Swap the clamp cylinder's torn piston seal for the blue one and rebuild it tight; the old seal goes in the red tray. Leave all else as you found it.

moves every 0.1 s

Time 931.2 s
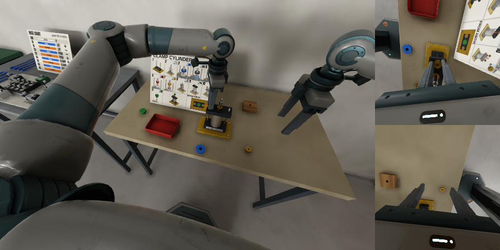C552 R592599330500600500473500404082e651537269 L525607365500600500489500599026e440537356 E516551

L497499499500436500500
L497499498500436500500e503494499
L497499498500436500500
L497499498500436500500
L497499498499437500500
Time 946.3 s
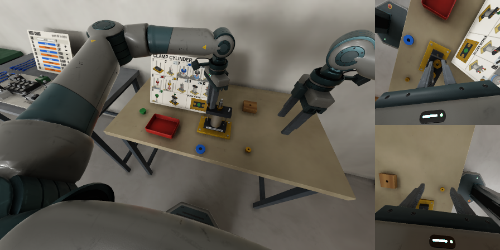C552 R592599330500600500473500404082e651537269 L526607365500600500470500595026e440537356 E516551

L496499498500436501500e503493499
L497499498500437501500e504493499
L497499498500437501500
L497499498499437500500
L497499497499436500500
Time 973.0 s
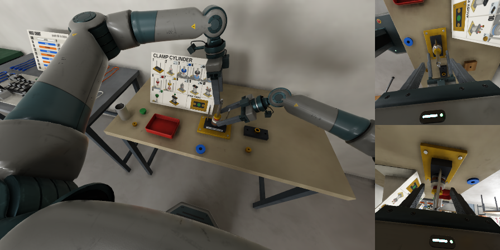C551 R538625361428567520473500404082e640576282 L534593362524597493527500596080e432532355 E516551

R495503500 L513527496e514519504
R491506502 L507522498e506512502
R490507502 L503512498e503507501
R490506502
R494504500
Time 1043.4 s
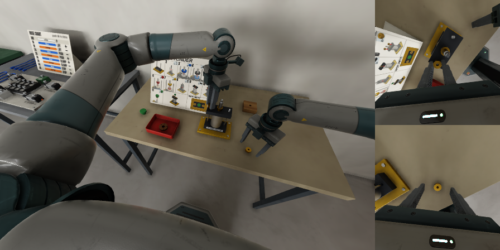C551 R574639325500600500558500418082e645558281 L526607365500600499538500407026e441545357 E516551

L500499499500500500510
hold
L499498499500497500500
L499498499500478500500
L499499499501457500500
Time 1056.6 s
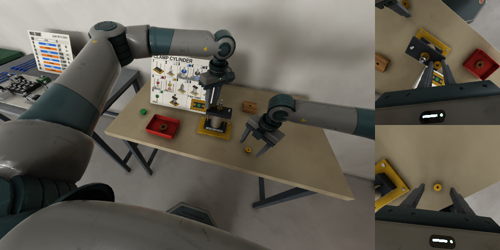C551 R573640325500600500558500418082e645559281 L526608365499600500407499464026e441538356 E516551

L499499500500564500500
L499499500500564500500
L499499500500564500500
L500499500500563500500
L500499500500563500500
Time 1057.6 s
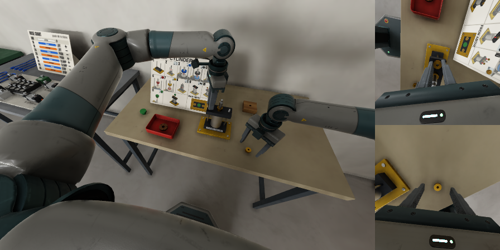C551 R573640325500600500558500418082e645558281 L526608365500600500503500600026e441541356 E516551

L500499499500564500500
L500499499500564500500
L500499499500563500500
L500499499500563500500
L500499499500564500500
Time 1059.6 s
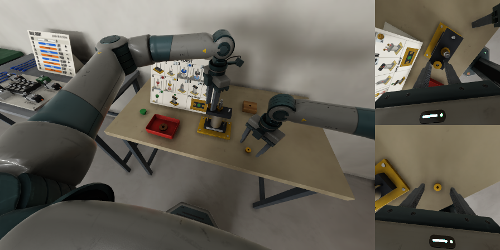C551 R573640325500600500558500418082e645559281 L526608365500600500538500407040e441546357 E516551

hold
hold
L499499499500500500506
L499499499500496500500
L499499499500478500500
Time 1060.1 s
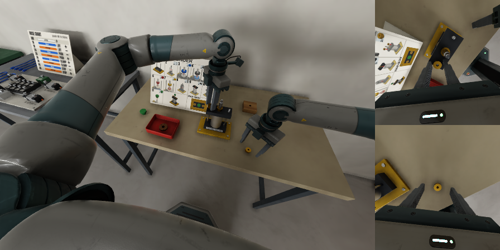C552 R573640325500600500558500418082e645559281 L526608365500600499541500409036e441546357 E516551

L499499499500457500500
L499499499500443500500
L499499499500438500500e502497500
L499499499500437500500
L499499499500436500500
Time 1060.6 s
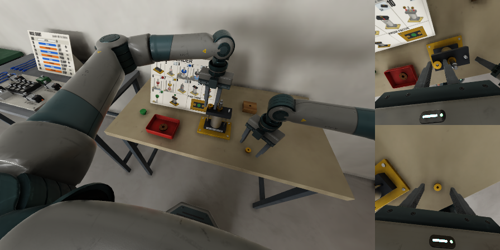C551 R573640325500600500558500418082e645559281 L526608365500600500596500472036e441545356 E516551

L499499499500436500500
L499499499500436500500
L499499499500437500500
L499499499501437500500e502496500
L499499499501437500500
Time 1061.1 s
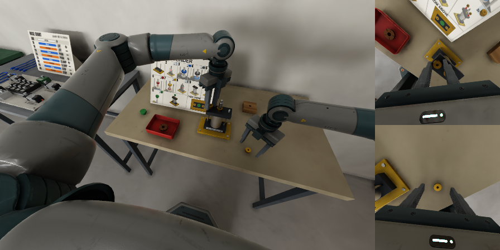C552 R573640325500600500558500418082e645559281 L526609365500600500576500565036e441545356 E516551

L499499499500436500500
L499500499500436499500
L499499499500436500500e500495499
L499499499500437500500
L499498499500437500500
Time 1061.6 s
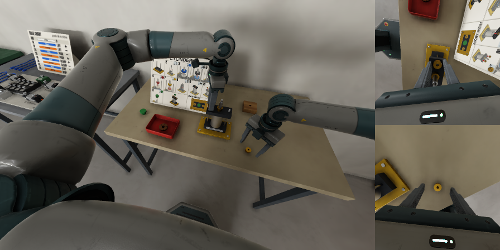C552 R573639325500600500558500418082e645558281 L526608365500600500489500599036e441541356 E516551

L499498499501437500500
L499499499500436500500
L499500499500436500500
L499499499500436500500
L499499499501437500500
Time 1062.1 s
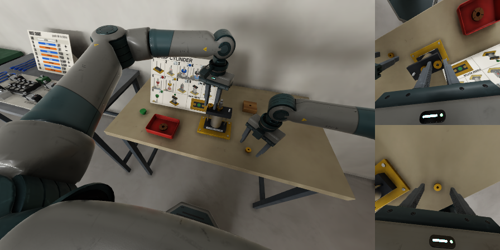C552 R573639325500600500558500418082e645558281 L526608365500600500411500546036e441540356 E516551

L499499499501437500500
L499499499500436500500
L499499499500436500500
L499499499500436500500
L499499499500437500500e500492499
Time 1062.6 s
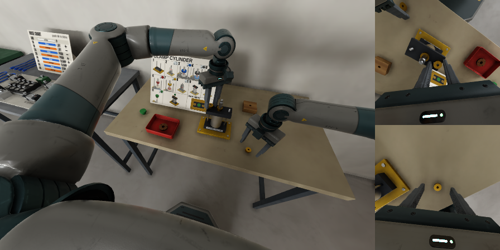C552 R573639325500600500558500418082e645558281 L526608365500600500408500460036e441538356 E516551

L499499499500437500500
L499499499500440500500
L499499499500458500500
L499499499500479500500
hold
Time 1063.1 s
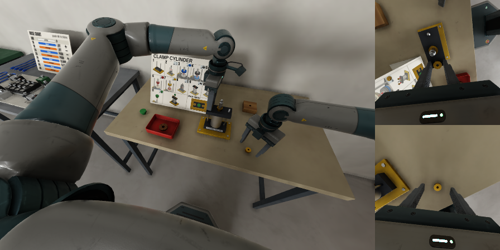C551 R573640325500600500558500418082e645559281 L526608365500600499461499408036e441535356 E516551

hold
hold
L499499499500500500464
hold
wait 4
L499499499500504500500
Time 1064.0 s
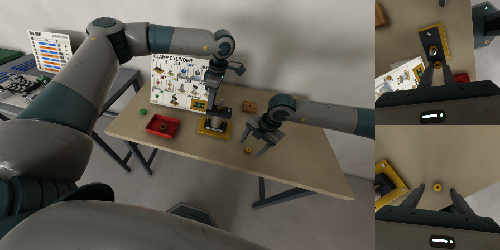C551 R573640325500600500558500418082e645559281 L526608365500600499461499408026e441535355 E516551

L499499499500522500500
L499499499500543500500
L499499499500557500500
L499499500500562500500
L499499500500563500500
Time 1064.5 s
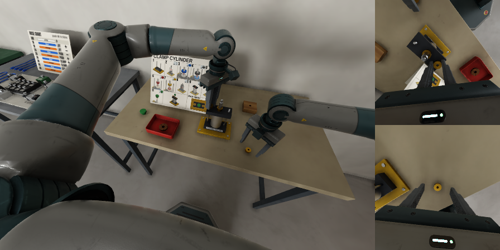C551 R573640325500600500558500418082e645559281 L526608365500600500421499439026e441537356 E516551

L499499500500564500500
L499499500500564500500
L499499500500564500500
L499499500500563500500
L500499500500563500500e500502500
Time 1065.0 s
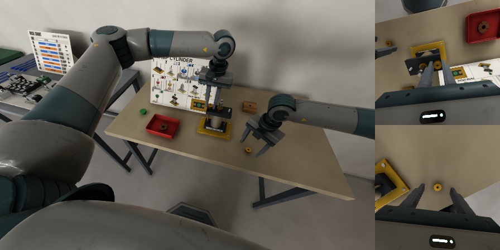C551 R573640325500600500558500418082e645559281 L526608365499600500409499541026e441540356 E516551

L500499500500563500500
L500499500500564500500
L500499500500564499500
L500499500500564499500
L500499499500564499500
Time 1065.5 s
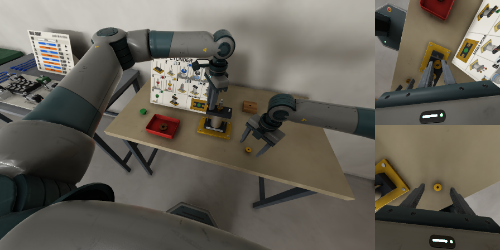C551 R573639325500600500558500418082e645558281 L525608365499600500473499596026e441541356 E516551

L500499499500564500500
L500499499500563500500
L500499499500563500500
L500499499499564500500
L500499499499564500500e501501500
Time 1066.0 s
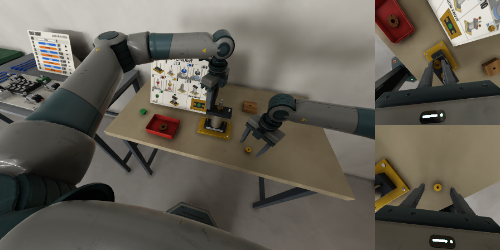C552 R573639325500600500558500418082e645558281 L526608365500600501572499569026e441544356 E516551

L500499498499564500500
L500499498500563500500
L500499498500564500500
L500499498500564500500
L500499498500564500500
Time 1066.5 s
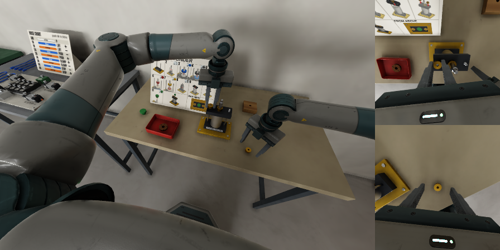C552 R573639325500600500558500418082e645558281 L526608365500600500598500478026e441544356 E516551

L499499498500563500500
L499499498500563500500
L499499498500560500500
L499499498500542500500
L499499499500522500500
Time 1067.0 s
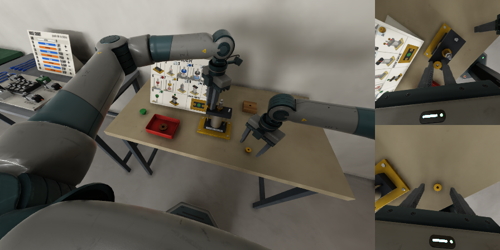C552 R573639325500600500558500418082e645558281 L526608365500600500548500412026e441546356 E516551

hold
hold
hold
R499499499500500500460 L499499499500499500514
R499499499500500500460 L499499499500499500510
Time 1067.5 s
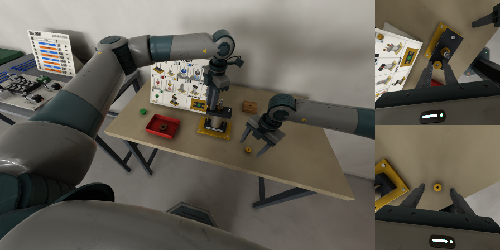C552 R573639325500600500558500418082e645558281 L526608365500600500538500407040e441546356 E516551

R499499499500500500460
R499499500500500500488 L499499499500500500500
hold
hold
R499500499 L499499499500497500500
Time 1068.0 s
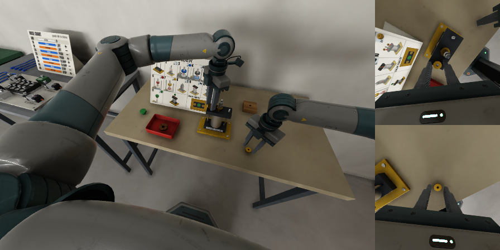C552 R573639325500600500558500418039e645558281 L526608365500600500538500407036e441546357 E516551

R499506499 L499499499500478500500
R500513498 L499499499500457500500e501497500
R500516499 L499499499500443500500
R500515499 L499499499500438500500
R499510499 L499499499500437500500
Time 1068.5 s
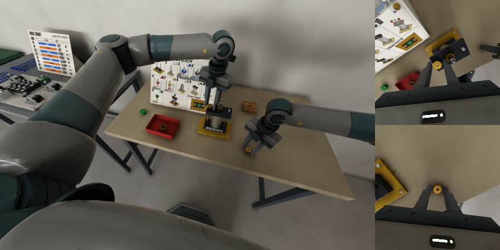C551 R573645325500600500558500418039e644562281 L526608365500600500584500446036e441545357 E516551

L499499499500436500500
L499499499500436500500
L499499499500436500500
L499499499500437500500
L499499499501437500500e502496500
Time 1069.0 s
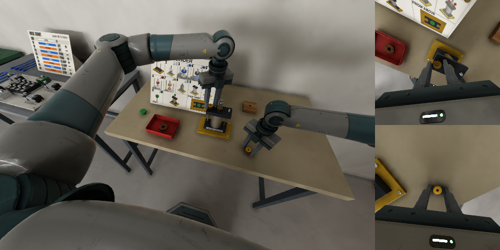C551 R573646325500600500558500418039e644562281 L526608365500600500592500540036e441545356 E516551

L499499499501437500500
L499499499500436500500
L499500499500436499500
L499499499500436500500
L499499499500437500500e500494499
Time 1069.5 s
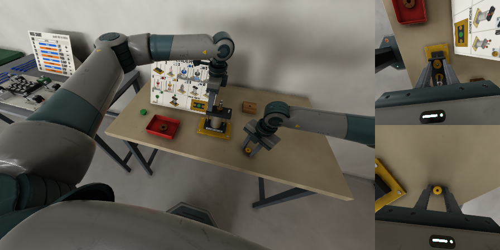C551 R573647325500600500558500418039e644563281 L526609365500600500527500596036e441544356 E516551

L499499499500437500500
L499499499501437500500
L499498499501436500500
L499499499500436500500
L498499499500436500500
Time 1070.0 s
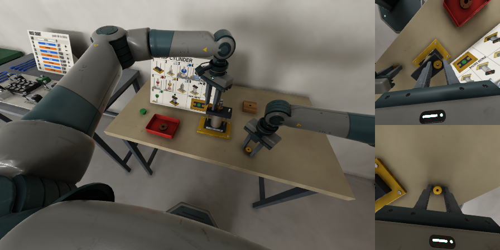C551 R573646325500600500558500418039e644562281 L526608365500600500428499569036e441540356 E516551

L499499499500437500500
L499499499500437500500
L499499499500437500500
L499499499501436500500
L499499499501436500500
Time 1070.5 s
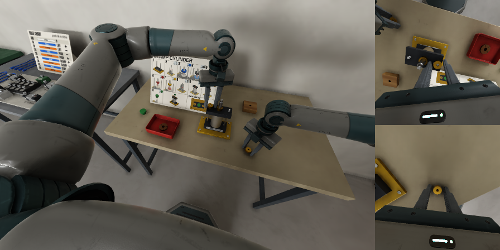C552 R573646325500600500558500418039e644562281 L526608365500600500402499479036e441538356 E516551

L499499499500436500500
L499499499500437500500
L499499499500440500500
L499499499500458500500
hold
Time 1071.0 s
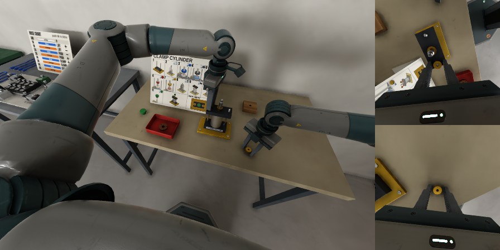C552 R573646325500600500558500418039e644562281 L526608365500600500457500410036e441537356 E516551

L499499499500494500500
hold
hold
L499499499500500500465
Le501498500
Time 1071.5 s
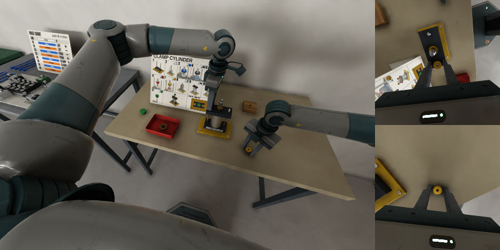C552 R573646325500600500558500418039e644562281 L526608365500600500462500408026e441537356 E516551

hold
hold
hold
hold
L499499499500504500500
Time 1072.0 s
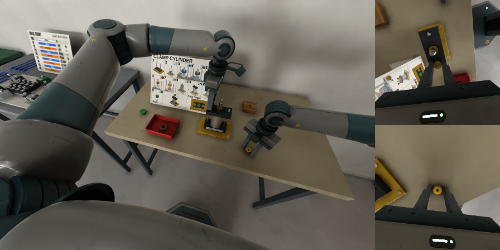C552 R573646325500600500558500418039e644562281 L526608365500600500461500408026e441536356 E516551

L499499499500523500500
L499499499500544500500
L499499499500559500500
L499499499500565500500
L499499499500566500500
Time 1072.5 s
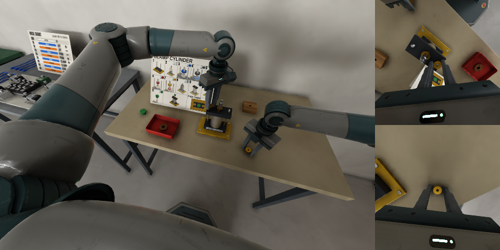C552 R573646325500600500558500418039e644562281 L526608365499600500410500457026e441538356 E516551

L499499499500566500500
L499499499500566500500
L499499500500566500500
L499499500500566500500
L500499500500566500500e502502500
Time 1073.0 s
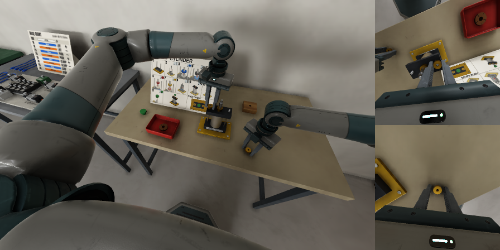C551 R574646325500600500558500418039e644562281 L526608365500600500411500546026e441541356 E516551

L500499499500566500500
L500499499500566500500
L500499499500566500500
L500499499500566500500
L500499499500566500500
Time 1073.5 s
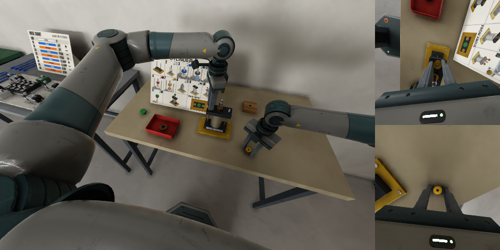C552 R574646325500600500558500418039e644562281 L526608365500600500492500600026e441542356 E516551

L500499499500566500500
L500499499500566500500
L500499499500565500500
L500499499500565500500
L500499499500566500500e501501500
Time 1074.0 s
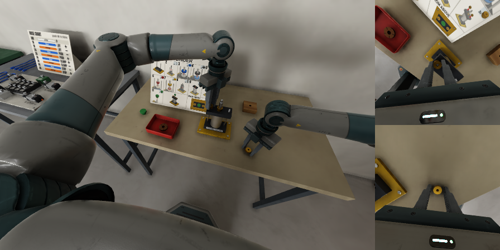C552 R574646325500600500558500418039e644562281 L526608365500600500586500551026e441544356 E516551

L500499499500566500500
L500499499500566500500
L500499499500566500500
L500499499500562500500
L499499499500544500500
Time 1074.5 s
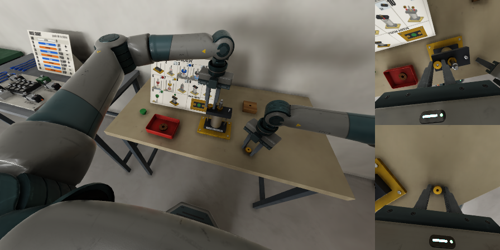C552 R574646325500600500558500418039e644562281 L526608365501600500593500464026e441545356 E516551

hold
hold
hold
hold
R499499499500500500460 L499499499500500500515
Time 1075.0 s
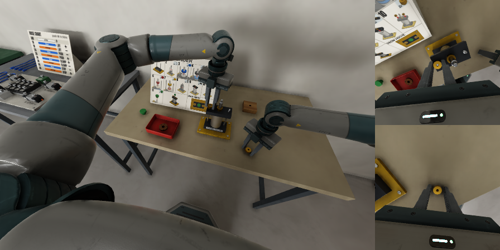C552 R573646325500600500558500418039e644562281 L526608365501600500585499447027e441545356 E516551

L499499499500500500510
hold
hold
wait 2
L499492499
L498480499
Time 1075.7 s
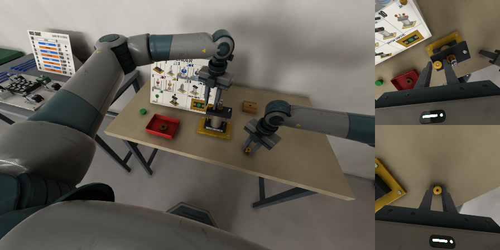C552 R573646325500600500558500418025e644562281 L526608365500600500585500447036e441545356 E516551

L493474500
L483478503
L469491506
L456503511500499500500
L446512513
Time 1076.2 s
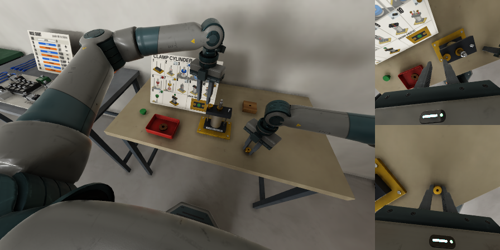C551 R573646325500600500558500418025e644562281 L514602368501600500585500447036e432542356 E516551

L441517514
R498492500 L439518514500499500500e448512491
R497479502500498500500 L440518514500498501500e448509488
R494465507500493500500 L440518514
R489456513500487499500 L440519514
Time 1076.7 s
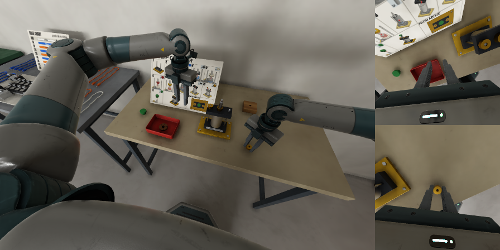C551 R573640326500600500560500420025e644559282 L491609374500600500586500449036e408547351 E516551

R484451519500482499500e486469521 L440518514500499500500
R481451523500479500500 L439518514500498500500
R480451524500478500500 L439518514
R481451524500478500500 L440518514
R481451524500478500500 L441518514500499500500
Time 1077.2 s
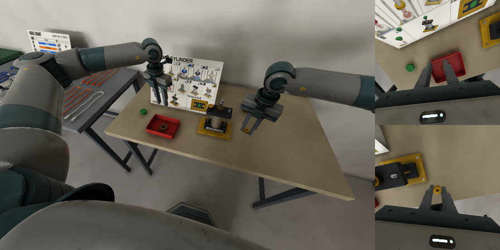C552 R565617337500600500583500445025e637547291 L462619381501600500587499450036e388552341 E516551

R481452524500478500500 L441518514
R480456525500478500500 L440518514500498501500
R478461527501478500500 L440518514
R476469530501479500500 L445519513e475504480
R475478532500479500500e467489525 L452522512500499500500
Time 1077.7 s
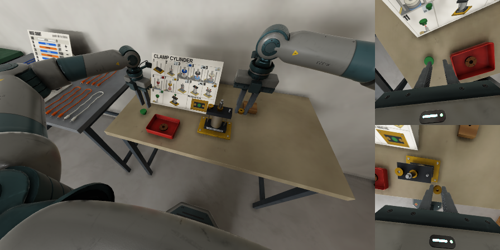C551 R555600349500600500597500476025e626537300 L435628387500600499588499452036e373555331 E516551

R476490531500482500500e468496524 L465523509
R481503526501486500500e473501520 L480523504
R488514517501491500500 L493518501
R495518508 L499510499
R499514502
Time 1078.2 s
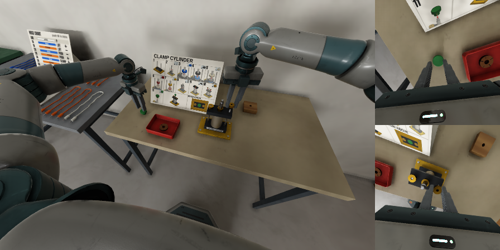C552 R548603358500600500600500493025e616537307 L428636389501600499588499452036e370558327 E516551

hold
hold
hold
hold
hold
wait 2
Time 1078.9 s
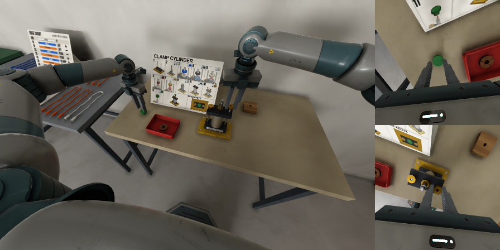C552 R548604359500600500600500493025e616539308 L428636389500600499588499453036e370558328 E516551

R502499498 L503498498
R503499498
hold
R502499498
L501498499
hold
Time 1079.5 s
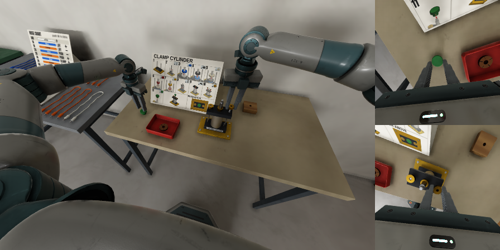C552 R548604358500600500600500493025e617539308 L429636389500600499588499453036e370558328 E516551

hold
R501500498
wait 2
R500500499
R500502499
R500505499
